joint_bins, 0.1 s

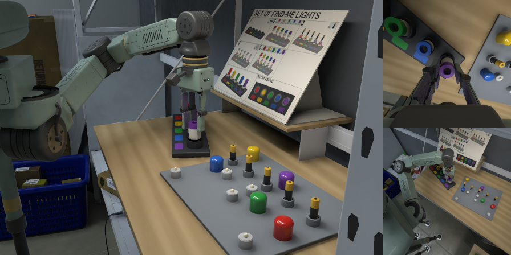R joints -67 110 65 113 61 104 96, 612 34 81, 0 0 -100, 50 -87 0, 30. Torso joints 570. Base. Camera 426 -828 376, 19 92 -33, 98 -20 -1

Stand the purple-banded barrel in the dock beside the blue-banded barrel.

128 127 129 130 129 127 127 47 128 128 128 128
